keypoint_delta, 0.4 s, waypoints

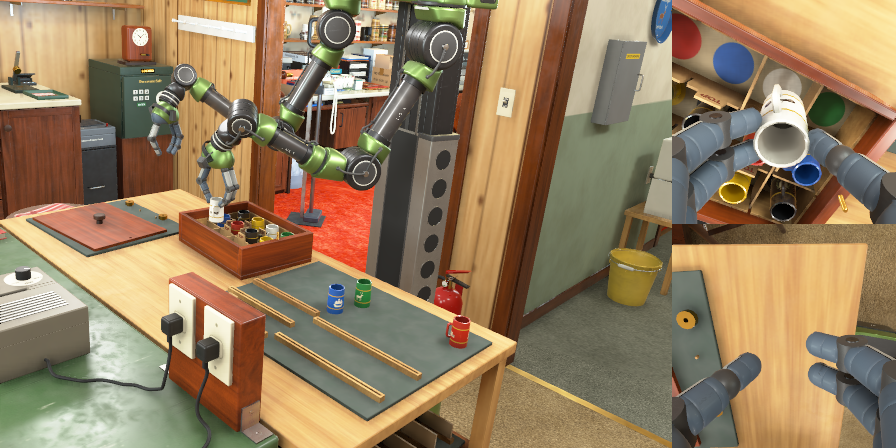R -499 508 1990, 0 100 0, 63 0 78, 30, tips 0 -24 146, 12 23 147, -12 23 147. L -267 527 1596, 0 100 0, -90 0 44, 27, tips 0 22 145, 12 -23 146, -12 -21 147. Base. Camera 675, 3 34 94, 100 -9 0

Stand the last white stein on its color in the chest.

R500500500503500503497500496t500500500i500500501m500500500 L498517499518500494491499507t500488496i500511497m500510497 B500500500
